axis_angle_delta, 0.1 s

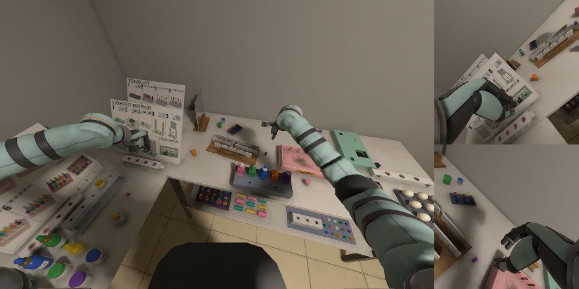R 617 -279 177, -1 0 -100, 95 -32 -1, 28, tips 13 19 105, 20 60 105, 6 60 106. L 461 273 251, 0 0 -100, -99 17 0, 0, tips 12 -38 101, 20 -41 105, 5 -42 106. Base. Head 0 45. Camera 95 1 673, 68 0 -74, 0 -100 0

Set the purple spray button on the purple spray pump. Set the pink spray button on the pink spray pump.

right position: 1.5 -0.5 0.1; rotation: -0.03 -0.26 0.97 1.5; thumb: 0.0 0.0 0.0; index: 0.0 0.0 0.0
left position: 0.0 0.0 0.0; thumb: 0.0 -0.1 -0.1; index: -0.1 0.1 -0.1; middle: 0.0 0.1 -0.1
base: 0.0 0.0 0.0
